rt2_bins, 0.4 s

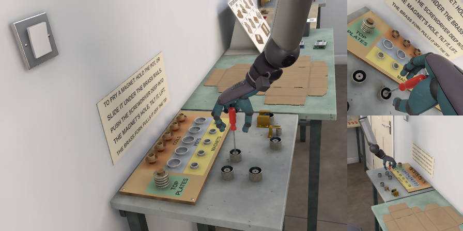R 520 9 96, 5 -3 -100, 99 9 5, 44, tips 15 17 124, 24 76 125, 6 77 125, -10 41 64, -22 39 58. Base. Camera 242 772 554, 46 -77 -44, -88 -44 -15

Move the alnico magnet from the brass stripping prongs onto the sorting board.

0 129 112 139 128 128 130 141 128 130 128 128 126 128 128 126 128 128 127 129 128 128 128 128 128 128
